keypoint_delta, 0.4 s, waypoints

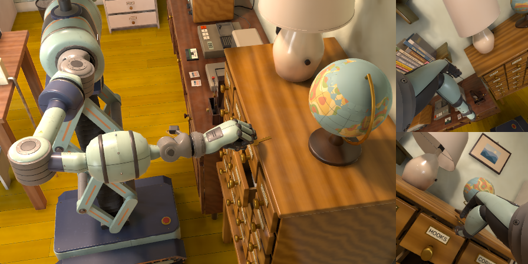R 112 784 736, 72 66 20, 65 -75 14, 14, tips 16 25 124, 16 64 124, 6 44 73, -10 40 65. L -99 558 1186, 0 100 0, -98 0 -20, 96, tips 15 12 123, 21 -106 124, 4 -106 125, -13 -107 122. Camera 1994, -2 71 70, 100 3 0

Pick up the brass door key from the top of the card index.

R487524490531461520522443520t499498501i499506502m500499501r500500500 L500499499
